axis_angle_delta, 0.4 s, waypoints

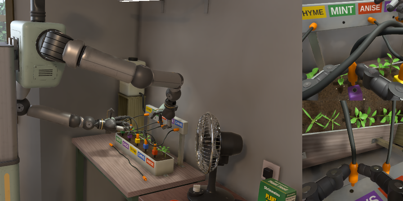R 678 -100 206, 11 49 -86, -10 87 48, 7, tips 0 -11 143, 23 78 145, 0 13 144, -23 87 141. L 566 75 163, 97 -23 -11, -25 -96 -14, 7, tips 0 12 144, 23 -78 145, 0 -12 144, -23 -77 146. Base. Camera -318 -1597 751, 51 83 -22, 86 -51 5

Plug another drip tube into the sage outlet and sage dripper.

right position: 0.2 -0.1 0.0; rotation: -0.15 -0.96 -0.24 0.2; gripper: 0.0; thumb: 0.0 2.7 -1.6; index: 0.0 0.0 0.0; middle: 0.0 -4.0 -2.7; ring: 0.0 0.2 -0.1
left position: -0.1 0.1 -0.1; rotation: 0.13 0.96 0.23 0.2; gripper: 0.0; thumb: 0.0 -2.8 -1.6; index: 0.0 0.0 0.0; middle: 0.0 4.0 -2.7; ring: 0.0 0.0 0.0
base: 0.0 0.0 0.0
